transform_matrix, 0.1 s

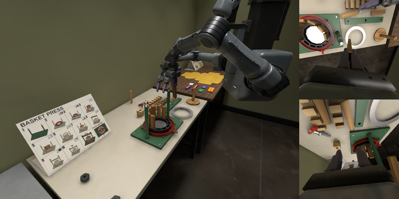R 520 -260 181, 25 53 -81, -91 42 0, 46. L 424 -92 299, -10 -23 -97, -69 -69 23, 11. Base. Camera 516 904 664, 7 -90 -44, -100 -7 -2
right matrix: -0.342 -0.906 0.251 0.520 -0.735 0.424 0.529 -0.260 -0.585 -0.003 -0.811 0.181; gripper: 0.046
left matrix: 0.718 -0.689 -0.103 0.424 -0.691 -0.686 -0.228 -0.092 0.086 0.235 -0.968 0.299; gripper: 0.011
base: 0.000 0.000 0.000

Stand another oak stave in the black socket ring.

right matrix: -0.378 -0.906 0.191 0.526 -0.813 0.424 0.399 -0.273 -0.442 -0.004 -0.897 0.177
left matrix: 0.638 -0.767 -0.068 0.431 -0.767 -0.626 -0.139 -0.057 0.064 0.141 -0.988 0.269; gripper: 0.000
